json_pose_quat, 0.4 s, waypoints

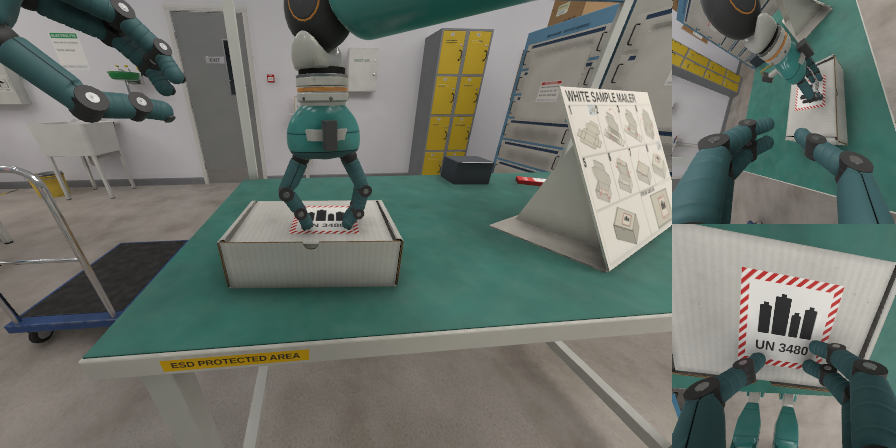R 522 13 92, 2 -1 -100, 22 -98 2, 43, tips 0 -29 145, 12 35 147, -12 28 147. L 469 172 251, 61 -58 -54, -70 -8 -71, 22, tips 0 20 146, 12 -19 147, -12 -19 147. Base. Head 0 26. Camera 198 0 238, 90 0 -43, 0 -100 0
{"right": {"position": [0.522, 0.013, 0.092], "rotation": [0.007, 0.994, 0.110, 0.009], "gripper": 0.043, "thumb": [0.000, -0.029, 0.145], "index": [0.012, 0.035, 0.147], "middle": [-0.012, 0.028, 0.147]}, "left": {"position": [0.469, 0.172, 0.251], "rotation": [0.057, -0.561, 0.675, -0.476], "gripper": 0.022, "thumb": [0.000, 0.020, 0.146], "index": [0.012, -0.019, 0.147], "middle": [-0.012, -0.019, 0.147]}, "base": [0.000, 0.000, 0.000], "head": [-0.001, 0.450]}

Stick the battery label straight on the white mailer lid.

{"right": {"position": [0.532, 0.027, 0.088], "rotation": [0.001, 0.997, 0.075, 0.001], "gripper": 0.028, "thumb": [0.000, -0.030, 0.146], "index": [0.012, 0.024, 0.147]}, "left": {"position": [0.470, 0.172, 0.250], "index": [0.012, -0.018, 0.147]}}
